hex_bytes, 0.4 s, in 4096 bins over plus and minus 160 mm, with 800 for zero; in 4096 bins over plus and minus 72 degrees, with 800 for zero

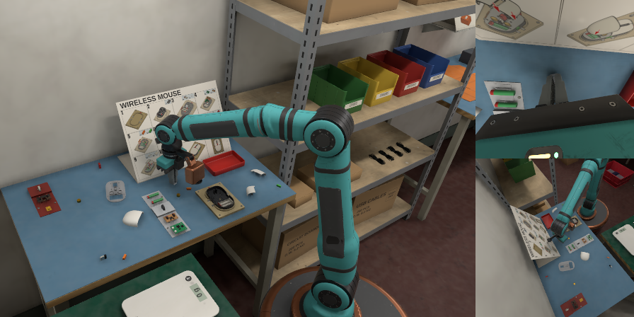R -160 1013 1242, 3 100 3, 60 -4 80, 4. Camera 1829, 5 58 81, 100 -8 0

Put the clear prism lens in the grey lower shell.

7F280D7468007FC81CFFF
